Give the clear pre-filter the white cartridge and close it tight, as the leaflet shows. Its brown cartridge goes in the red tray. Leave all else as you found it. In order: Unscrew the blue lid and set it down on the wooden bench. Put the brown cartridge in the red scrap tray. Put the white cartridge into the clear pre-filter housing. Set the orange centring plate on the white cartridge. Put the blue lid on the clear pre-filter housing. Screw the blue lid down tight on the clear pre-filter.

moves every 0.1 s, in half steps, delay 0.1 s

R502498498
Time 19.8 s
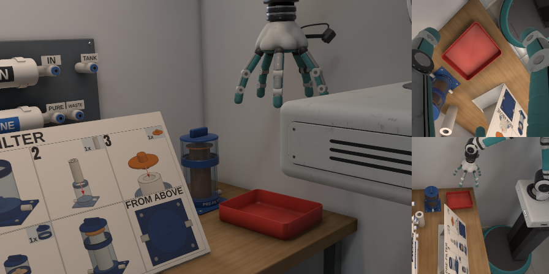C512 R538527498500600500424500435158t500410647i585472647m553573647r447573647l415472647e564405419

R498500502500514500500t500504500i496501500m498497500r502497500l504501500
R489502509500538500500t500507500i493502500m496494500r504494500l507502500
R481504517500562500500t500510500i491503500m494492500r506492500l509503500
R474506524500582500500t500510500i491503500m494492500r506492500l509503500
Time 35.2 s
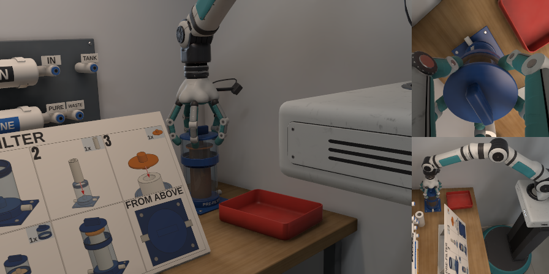C512 R493557539500600500437500422087t500450646i548485646m530542646r469541646l452484646e537449458

R502496498500398500500
R502496498502402500500
R502496498502418500500
R502496498500440500500
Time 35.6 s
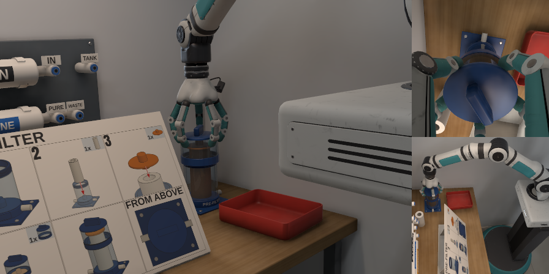C512 R493557539500600500506500400087t500450646i548485646m530542646r469542646l451484646e537448458

R502496498500468500500
hold
hold
R502496498502498500500t500513498i481507496m487484496r514485496l518507496
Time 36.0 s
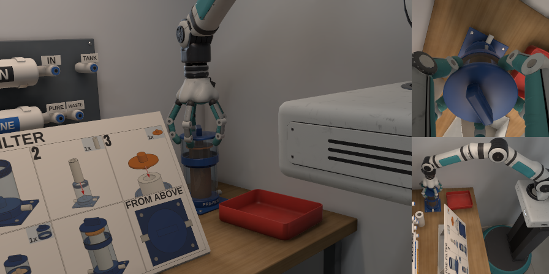C512 R493557539500600499527499404087t500450646i548485646m530542646r469542646l451484646e537449458

Rt500504499i493502499m495494499r505495499l506502499
R502496498500498500500t500499500i501500500m500501500r500500501l499500500
R502496498500498500500r500501500
Rm500501500r500501500
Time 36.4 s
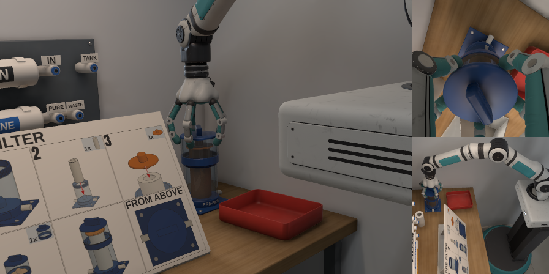C512 R493557539500600499528499404090t500448647i550484647m531543646r467543647l450483646e537449458

R502498498500504500500t500499500i501500500m501500500l499500500
R502498498500516500500t500497500i502499500m502502500r499502500l498500500
R502498498500532500500t500493500i507498500m504505500r497505500l494498500
R502498498500560500500i506498500
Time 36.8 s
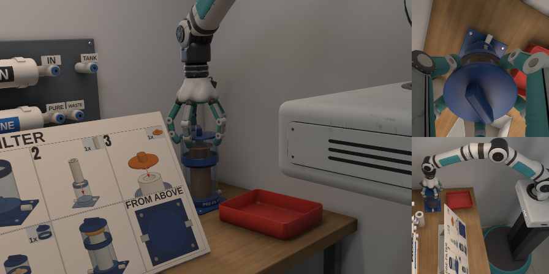C512 R493556539500600500520500402094t500445647i552484647m532545646r467544647l448483646e537449458

R502498498500586500500t500497500i504498500m502502500r499503500l497499500
R502498498502598500500i501499500
R502498498502600500500
R500498498500600500500
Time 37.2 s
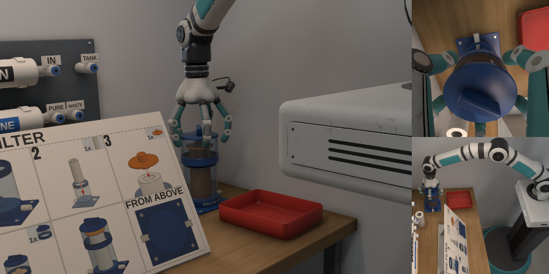C512 R493556539500600500456500410102t500441647i556482647m535548647r465548647l444482647e537448458

R500498500500600500500
R502498500500600500500
R502498498500600500500
R502498498500600500500
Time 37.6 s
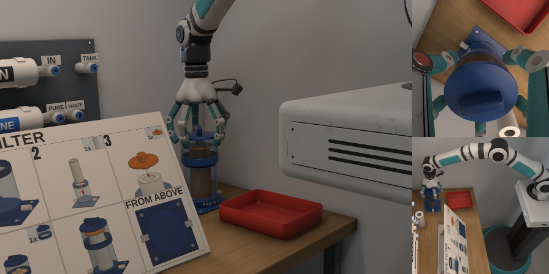C512 R493556539500600500406500465102t500441647i556482647m535548647r465548647l444482647e537448458

R502498498500598500500
R502498498500598500500
R502498498500600500500
R502498498500600502500
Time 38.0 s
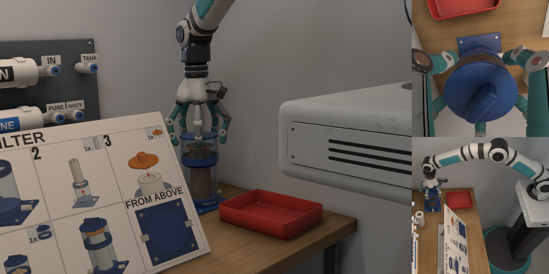C512 R493556539500600500408500540102t500441647i556482647m535548647r465548647l444482647e537449458

R502498498500600502500
R502498500500600500500
R502498500500600500500
R502498498500600500500
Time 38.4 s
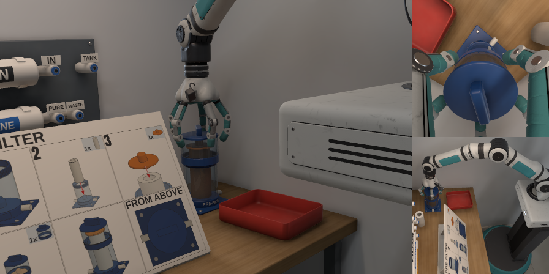C512 R493556539500600500461500592102t500441647i556482647m535548647r465548647l444482647e537449458

R502498498500600500500
R502498498500600500500
R502498498500600500500
R502498498500600500500
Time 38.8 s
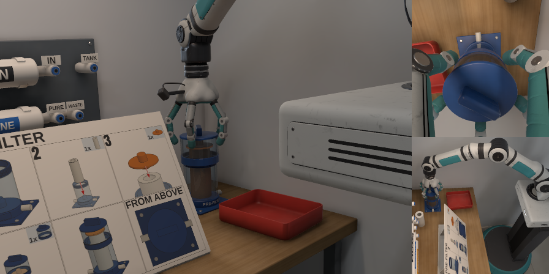C512 R493557539500600500536500593102t500441647i556482647m535548647r465548647l444482647e537449458

R502498498500596500500
R502498498500578500500
R502498498500556500500
R502498498502530500500
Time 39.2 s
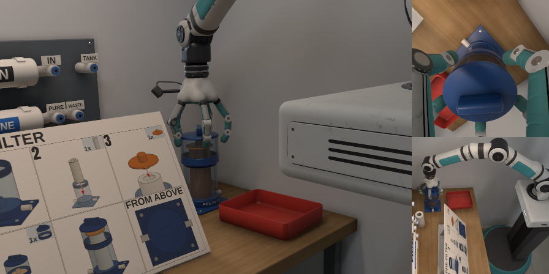C512 R493557539500600499585500552102t500441647i556482647m535548647r465548647l444482647e537449458

hold
hold
Rt500502500i498500500m499499500r501499500l502501500
R502498500500498500500t500505500i495502500m497496500r503496500l505502500
R502498500500496500500t500505500i492503500m495493500r505493500
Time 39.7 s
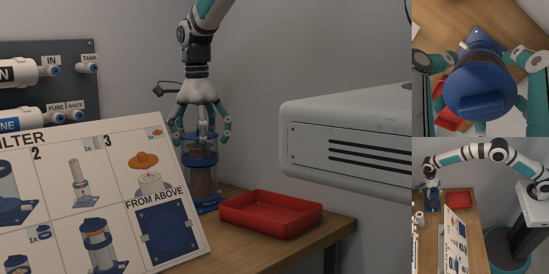C512 R493557539500600500589500545102t500441647i556482647m535548647r465548647l444482647e537448458

R502498498500490500500t500505500i495502500m497496500r503496500l505501500
R502496498500472500500t500501500i495501500m497496500r503496500l505501500
R502496498500452500500i500499500m497496500r503496500
R502498498500428500500t500506499i492502499m495494499r505493499l507503499
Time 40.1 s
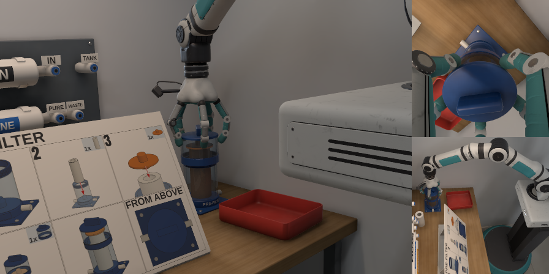C512 R493556539500600500584500554091t500446647i551484647m531543647r469543647l449483647e537448458

R502498498500408500500t500517497i477506495m487482495r513482495l521508495
R500496498500400500500t500527493i464511488m480472489r520472488l533512489
R502496498500398500500t500528492i461511486m478469487r522469486l536513487
R502496498500398500500t500526493i463510487m480470487r521471487l534512488
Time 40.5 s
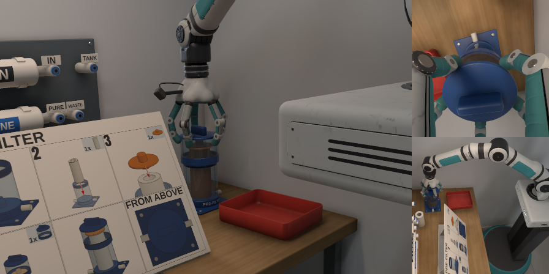C512 R493557539500600500534500594086t500448646i550485647m529541646r470541647l451484646e537448458

R502496498500398500500t500523494i467508489m482472489r519474489l531511490
R502496498500398500500t500522494i468508490m482474490r519475490l529510491
R502496498500398500500i469507490m483474490r518476490
R502496498500398500500t500521495i469507491m483475491r517476491l528510492
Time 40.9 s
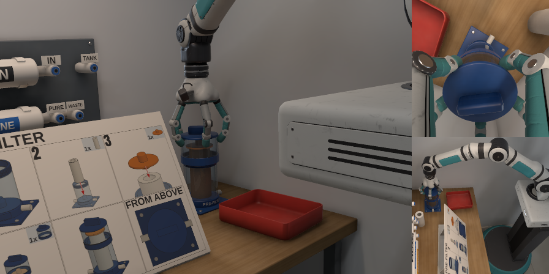C512 R493556539500600500459500591086t500448646i550485647m530541646r471541646l452484646e537448458

R502496498500400500500i470507491
R502496498500400500500t500520495m484475491r517477491l527509492
R504496498500398500500
R504496498500398500500
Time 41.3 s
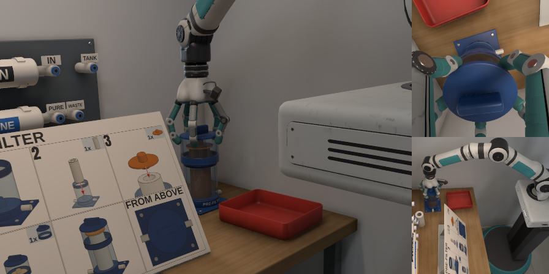C512 R493556539500600500407500536086t500448646i550485647m530541646r471541646l452484646e537448458

R504496498500398500500
R504496498500398500500
R504496500500398500500
R504496500500398500500
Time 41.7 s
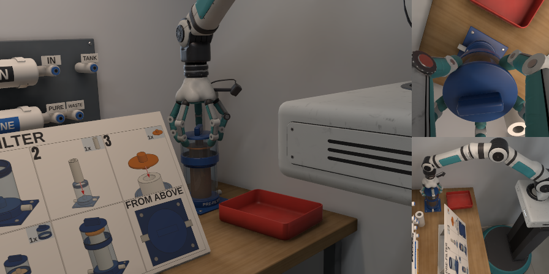C512 R493556539500600500408500460086t500448646i550485647m530541646r471541646l452484646e537448458

R504496500502398500500
R504496500502400500500
R504496500500400500500
R502496500500402500500i469506491
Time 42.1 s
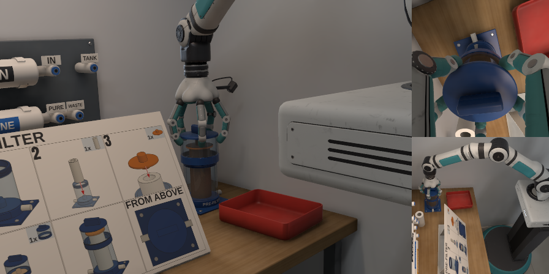C512 R493556538500600500462500407086t500448646i550485647m530541646r471541646l452484646e537448458

R502496500500418500500
R502496500500440500500
R502496500500468500500
hold
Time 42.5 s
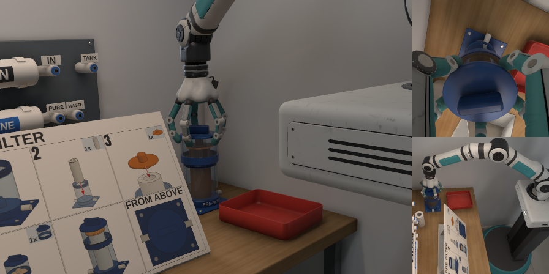C512 R493556538500600499522499403086t500448646i549485647m530541646r471541646l452484646e537448458

hold
R502496500502498500500t500515497i477504495m488481495r513482495l521507495
Rt500505499i492502499m496493499r505494499l507502499
R502496500500498500500t500499500i500500501m500500501r500501500l500500501
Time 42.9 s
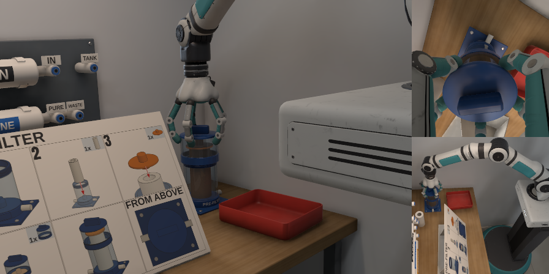C512 R493556538500600500528500404086t500448646i550485647m530541646r471541647l451484646e537448458

Ri501500500m500501500l499500500
Rr499500500
R502498500500504500500t500499500m500500499l500500499
R502498500500518500500t500497500i502498500m502501500r499501500l498499500
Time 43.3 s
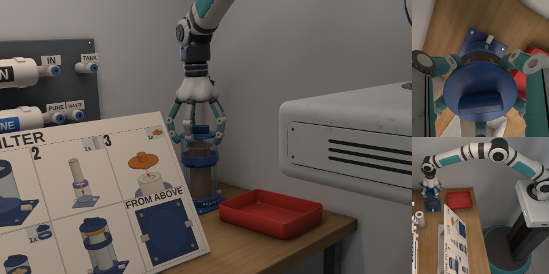C512 R493556539500600500529500404090t500446646i552485647m531543647r469543647l449484647e537448458

R502498498500534502500t500494500i505497500m504505500r496505500l494498500
R502498498500564502500m504505500r495506500l494498500
R502498498500590500500t500498500m502503500r497504500l496499500
R502498498500602498500r499501500
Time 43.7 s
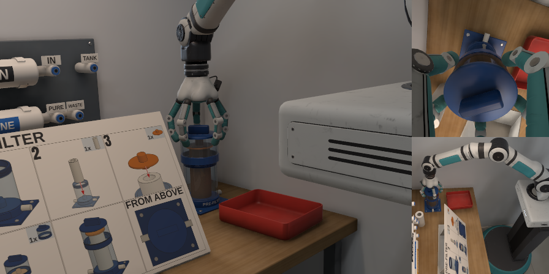C512 R493556539500600500500500400100t500441646i555483647m534547647r466547647l445482647e537448458

R502498498500604500500i500499500
R502498498500604500500
R502498498500604500500
R502498498500602500500
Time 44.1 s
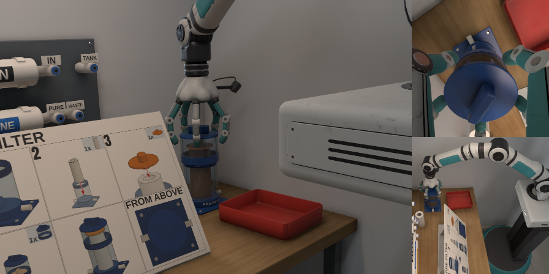C512 R493556539500600500429500429102t500441646i556482647m535548647r465548647l444482647e537448458

R502498498500602500500
R502498498500604500500
R502498498500604500500
R502498498500604500500
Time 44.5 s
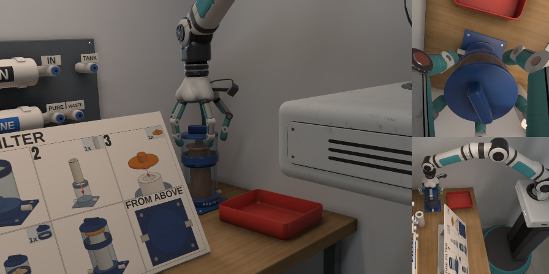C512 R493556539500600500400500500102t500441646i556482647m535548647r465548647l444482647e537448458

R502498500500604500500
R500498500500604500500
R502498498500604500500
R502498498500602500500
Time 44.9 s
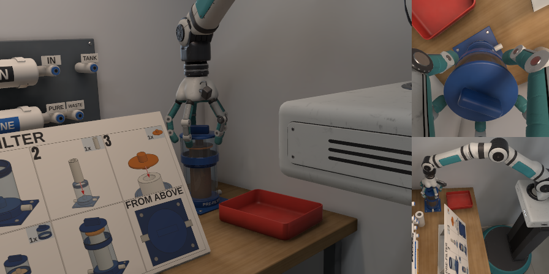C512 R493556539500600500430500572102t500441646i556482647m535548647r465548647l444482647e537448458

R502498498500602500500
R502498498500604500500
R502498498500604500500
R502498498500604500500
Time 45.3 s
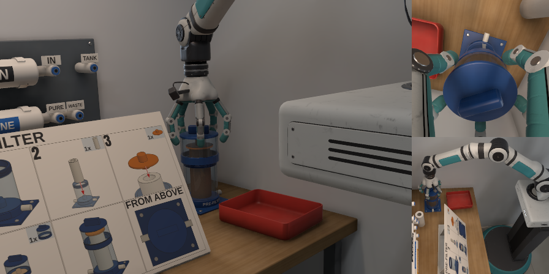C512 R493556539500600500502500600102t500441646i556482647m535548647r465548647l444482647e537448458

R502498498502604500500
R502498498502600500500
R502498498500582500500
R502498498500560500500
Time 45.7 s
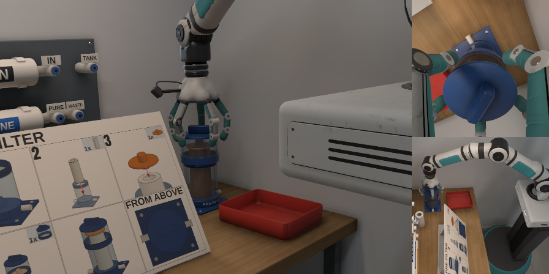C512 R493556539500600500572500569102t500441646i556482647m535548647r465548647l444482647e537448458

R502498498500534500500
hold
hold
Rt500502500i499501500m499499500r501499500l502500500
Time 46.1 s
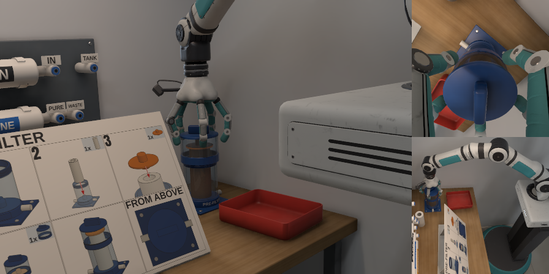C512 R493556539500600500589500545102t500441646i556482647m535548647r465548647l444482647e537448458

R502498500500496502500t500505500i495502500m497496500r503496500l505501500
R502498500500494502500t500505500i492503500m495493500r505493500l508502500
R502498498500490500500t500505500i495501500m497496500r506492500l505502500
R502498498500474500500t500505500i495501500m497496500r503496500l505502500
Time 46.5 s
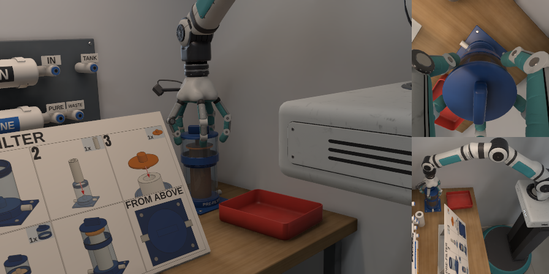C512 R493556539500600499588501548094t500445646i552483647m532544647r467545647l448483647e537448458

R502498498502452500500t500501500i498501500m499499500r501499500l501501500
R502498498502428500500t500510498i484505496m491487497r509487497l515505497
R502496498500408500500t500521495i470509491m482475491r518475491l529510492
R502496500500400500500t500528492i462512485m477468485r523468485l537513486
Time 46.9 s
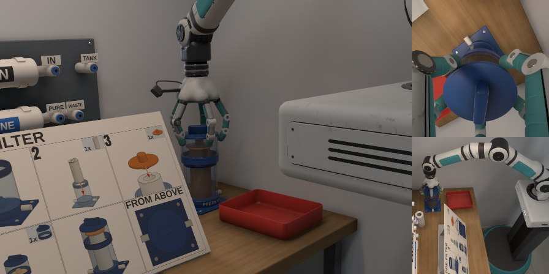C512 R493556539500600500566500575088t500447646i550484647m530542647r470542647l450483647e537448458

R502494498500398500500t500526493i464511487m479470487r522470487l535512488
R502494498500398500500t500524493i466510488m480472488r521472488l534511488
R502494498500398500500t500523494i468510489m481474490r519474489l531510490
R502492498500398500500t500522494i469509490m482474490r519474490
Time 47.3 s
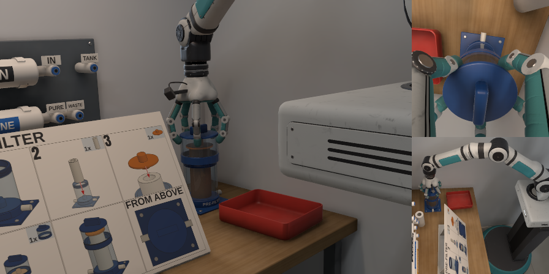C512 R493556539500600500495500600086t500448646i548485646m529541646r470541646l451484646e537448458

R502492498500400500500t500521495m482475491l530510491
R502492498500400500500r518475491l530509491
R502492498500398500500i470509491
R504492498500398500500m483475491
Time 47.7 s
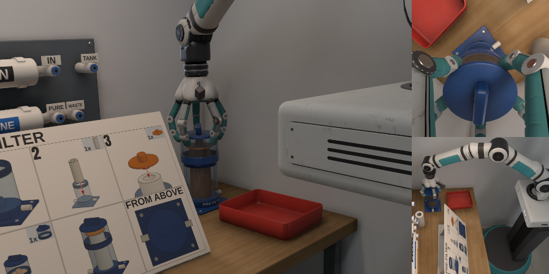C512 R493556539500600500427500568086t500448646i548485646m529541646r470541646l451484646e537448458

R504492498500398500500
R504492500500398500500l529509491
R502492500500398500500
R502492500500400500500
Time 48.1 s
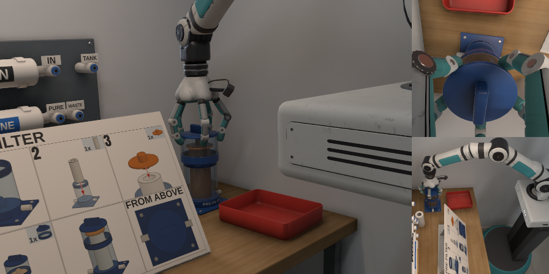C512 R493556539500600500400500497086t500448646i549485646m530541646r470541646l451484646e537448458

R504492500500400500500
R504492500500398500500
R502492500500398500500
R502492500500398500500
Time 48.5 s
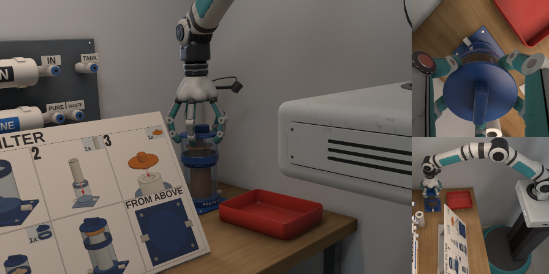C512 R493556539500600500430500428086t500448646i549485646m530541646r470541646l451484646e537448458

R502492500500398500500
R502492500500402500500
R502492500500420500500
R502496498500442500500
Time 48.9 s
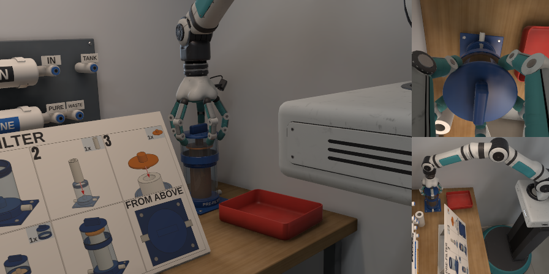C512 R493555539500600500500500400086t500448646i548485646m530541646r470541646l451484646e537448458

R504500498500468500500
hold
R502498498
R500498498500500500500
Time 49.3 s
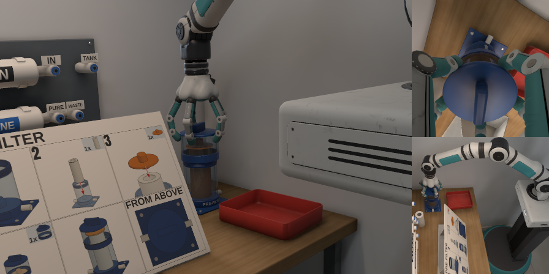C512 R493555539500600500527500404086t500448646i548484646m530541646r470541646l451484646e537448458

hold
R502494498
R502476498
R502454498
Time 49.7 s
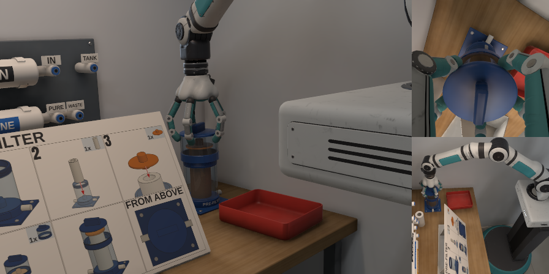C512 R493555539500600500528500404086t500448646i548484646m530541646r470541646l451484646e537448458

R502438498
R502428496500504500500
R505420490500518500500
R510416479500536500500
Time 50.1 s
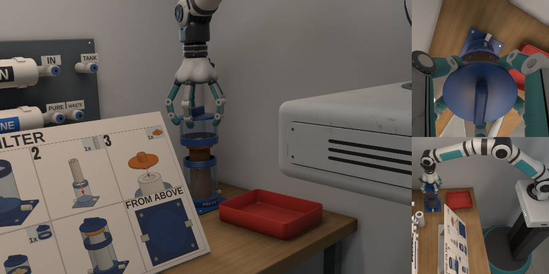C512 R493543539500600500526500404086t500448646i548484646m530541646r470541646l451484646e539442455

R520436449500548500500m482476491r517475491l530508491
R528466422500554500500
R531498408500556500500
R531522408498556500500
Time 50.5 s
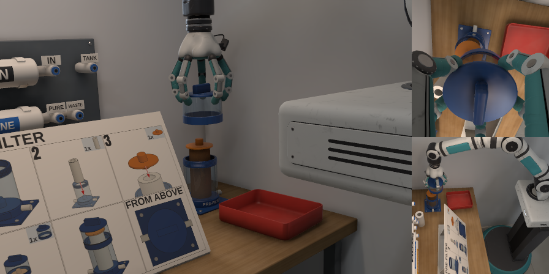C512 R497530528500600500493500400086t500448646i548484646m529541646r470541646l451484646e543428446

R530538412498556500500
R530546416500556500500
R530552418500558500500
R528554420498558500500
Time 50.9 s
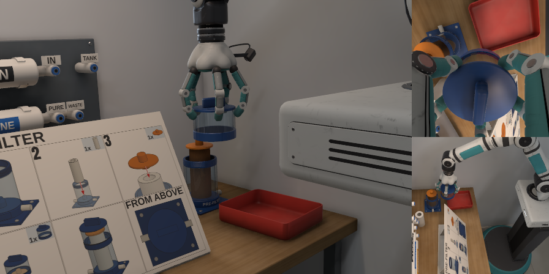C512 R503538509500600500451500413086t500448646i548485646m529541646r470541646l451484646e547418436

R528556422498556500500
R528560424500556500500
R527564426500556500500
R525566428500556500500
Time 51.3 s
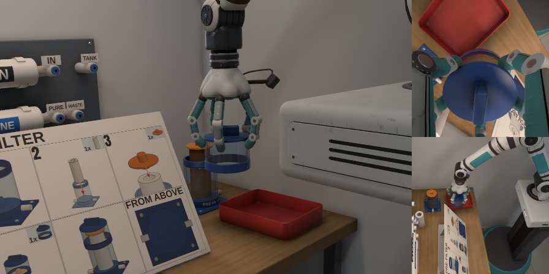C512 R509551492500600500419500442086t500448646i548485646m529541646r470541646l451484646e547415431

R523568431500556500500
R523572435500556500500
R522574443498556502500
R520572451500552502500
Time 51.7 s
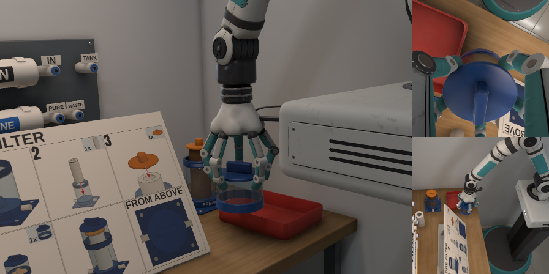C512 R514567477500600500402500481086t500448646i548485646m529541646r470541646l451484646e544417433

R512560467500540500500i470508491m483476491
R507542482500528500500
R505520492500516500500
hold
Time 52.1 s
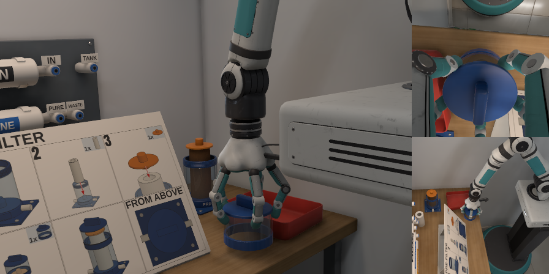C512 R517580469500600500401500513086t500448646i548484646m529541646r470541646l451484646e539423438

R502498500
R502498500
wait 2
R502500500
R502504500
